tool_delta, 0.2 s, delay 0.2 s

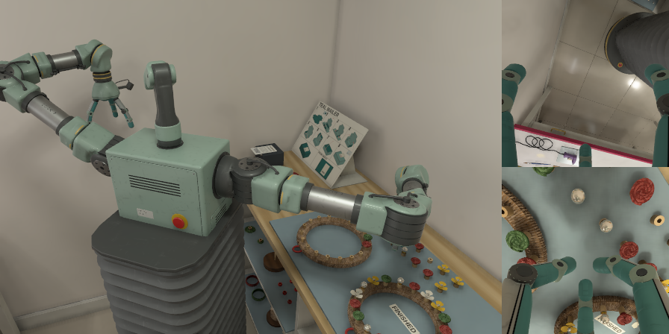R 456 752 873, 0 100 0, 53 0 -85, 24, tips 0 -21 145, 17 9 145, -17 10 145. L -508 459 1203, 0 100 0, 94 0 -34, 142, tips 0 82 147, 71 -41 147, -71 -41 147. Base. Camera 1657, 0 48 88, 100 1 0

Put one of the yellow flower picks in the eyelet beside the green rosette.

R558581501499500512505t500499501i502502501m498501501 L500500500 B500500500
